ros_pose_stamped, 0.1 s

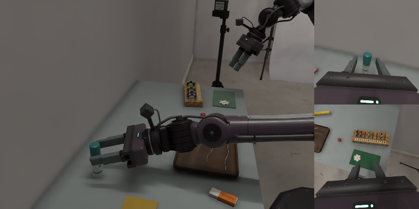R 508 -98 138, 47 17 -87, 35 -94 0, 40. L 842 471 75, 95 21 -24, 22 -98 1, 55. Camera 591 947 462, 19 -87 -44, -98 -22 0
right_pose: {position: {x: 0.5082, y: -0.0980, z: 0.1384}, orientation: {x: -0.951, y: -0.169, z: -0.253, w: 0.046}}
right_gripper: {position: 0.0400}
left_pose: {position: {x: 0.8418, y: 0.4708, z: 0.0755}, orientation: {x: -0.781, y: -0.089, z: -0.614, w: 0.067}}
left_gripper: {position: 0.0551}

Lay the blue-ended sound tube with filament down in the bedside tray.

right_pose: {position: {x: 0.5082, y: -0.0979, z: 0.1383}, orientation: {x: -0.951, y: -0.169, z: -0.253, w: 0.046}}
left_pose: {position: {x: 0.8321, y: 0.4682, z: 0.0792}, orientation: {x: -0.781, y: -0.089, z: -0.614, w: 0.067}}
